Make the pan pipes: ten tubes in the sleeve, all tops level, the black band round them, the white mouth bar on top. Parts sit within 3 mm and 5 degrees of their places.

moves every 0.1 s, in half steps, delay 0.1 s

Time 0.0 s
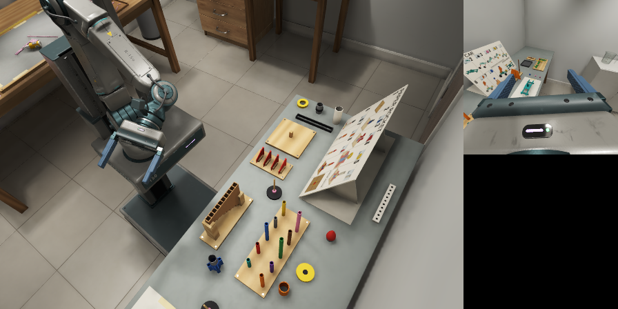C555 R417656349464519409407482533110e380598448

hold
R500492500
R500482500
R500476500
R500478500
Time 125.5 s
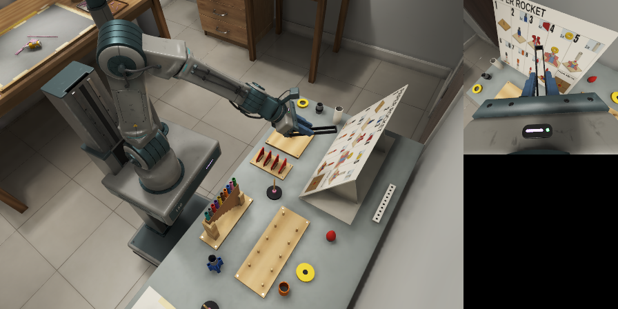C555 R541693402574567501504497400020e432597389

R479484456500464513500
R466490449501464510500
R455494445503464510500
R439502441502464506500
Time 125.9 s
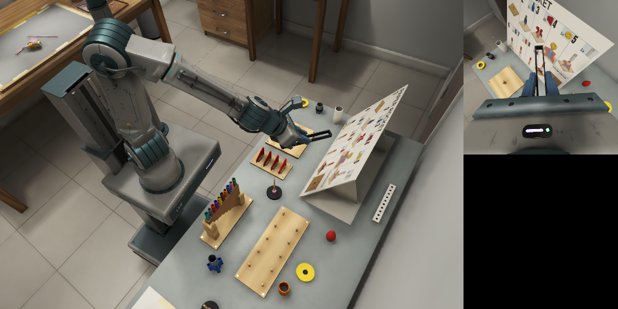C555 R535690392565573520530499405020e427596389

R425510436501466504500
R416518435502470499500
R414522435503474497500
R413524438503478497500
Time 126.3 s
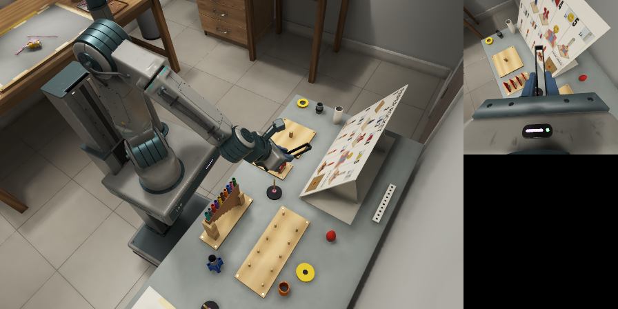C555 R520692379558574535552500414020e423596389

R412526440503478497500
R411528438503478497500
R411528437503478497500
R411526438504476499500
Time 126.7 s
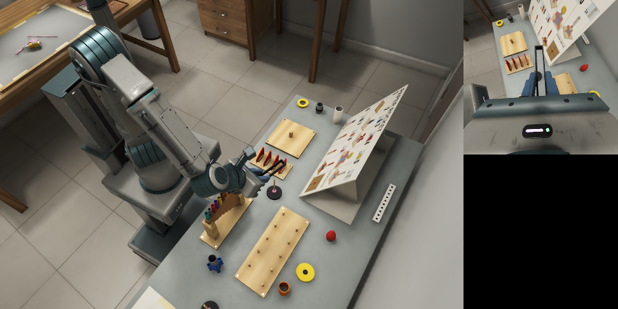C555 R501697365554571546565500424020e422596384

R411526438504476499500
R413528438503478497500
R416526441503478497500
R435520455502482499500e488514445
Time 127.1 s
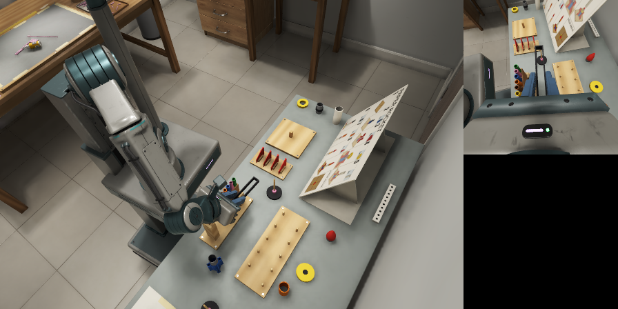C555 R483702352548568556576500435020e422598372

R456514469500488500500
R477508484500494500500
hold
R502502499
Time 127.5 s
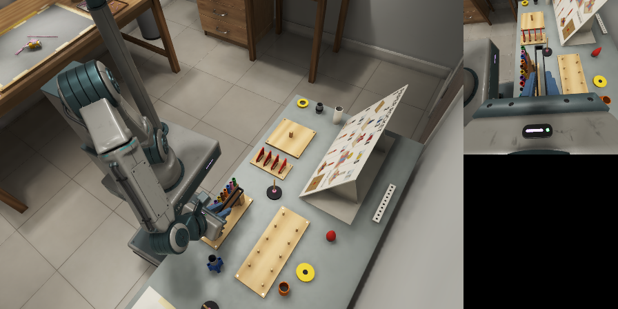C555 R474704346544567560581500441020e420600363

hold
hold
R500500500
R498502507503500503500
R495504520508500512500
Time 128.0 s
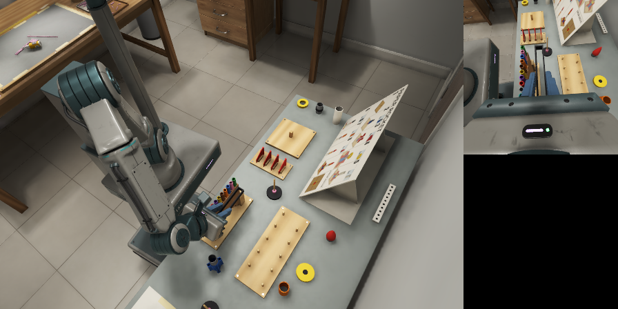C555 R475705347543567560581500441020e420601363

R492504531512500519500
R492504538515500523500
R491506540517500524500
R491506540517500524500
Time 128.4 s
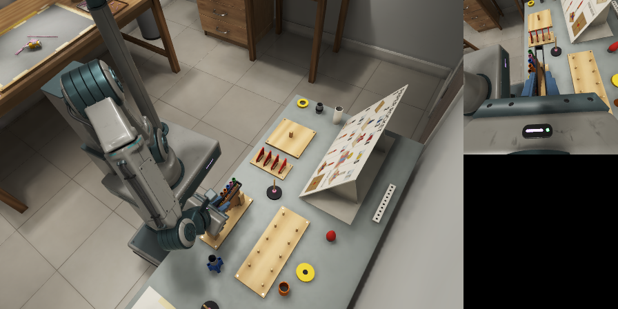C555 R473706353534567566580517442020e422601363

R492508536514500521500
R491510528511500516500
R494512516507500508500
R498510507503500503500
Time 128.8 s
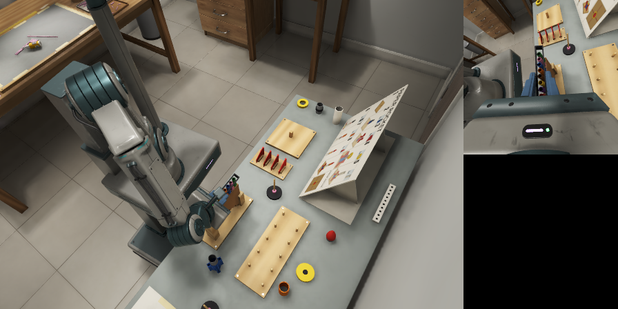C555 R471708360525564573576533444020e424601362

R499508502
R496504501
R494502502
R496502499
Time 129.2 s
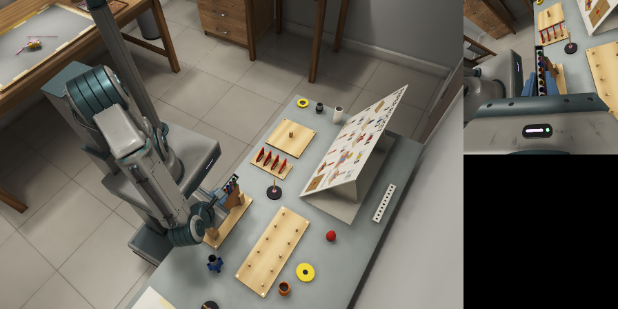C555 R471709361525564573576534445020e424602361

R497504497496500493500
R498506499486500481500
R499508502480500473500
R501510502478500469500
